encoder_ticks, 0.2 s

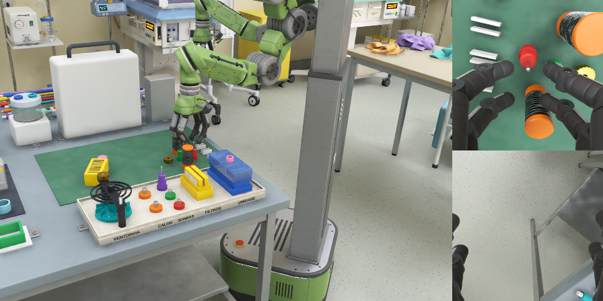R joints 0 -27 76 68 111 158 22, 443 -194 117, 0 0 -100, 1 100 0, 126, tips 18 -74 147, 18 74 147, -18 74 147, -18 -74 147. L joints 61 -40 65 87 123 145 -57, 226 452 59, 0 0 -100, 48 88 0, 27, tips 18 22 146, 18 -21 146, -18 -21 147, -18 21 146. Torso joints 695. Base. Camera -294 1670 650, 28 -86 -43, -94 -33 3
2043,1738,2912,2819,3309,3851,2296,126,18,-74,147,18,74,147,-18,74,147,-18,-74,147,2738,1592,2787,3033,3443,3697,1399,27,18,22,146,18,-21,146,-18,-21,147,-18,21,146,695,0,0,2048

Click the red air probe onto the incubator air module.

2043,1737,2915,2816,3308,3853,2294,126,18,-74,147,18,74,147,-18,74,147,-18,-74,147,2738,1614,2731,3040,3485,3642,1447,27,18,22,146,18,-21,146,-18,-21,147,-18,21,146,695,0,0,2048
